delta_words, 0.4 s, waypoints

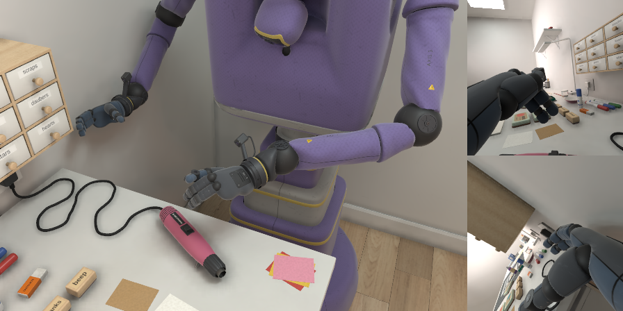R -342 555 892, 28 -8 -96, -95 12 -28, 83, tips 17 -11 104, 26 92 107, 7 92 107. L -83 542 593, -80 58 -12, 30 58 76, 0, tips 44 -84 67, 26 -40 107, 7 -40 107. Camera 666, 0 59 81, 100 1 0

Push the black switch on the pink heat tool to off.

R right 0 tipaway 0 L right 39 up 65 away 7 tipleft 1t500500500i500500500m500500500
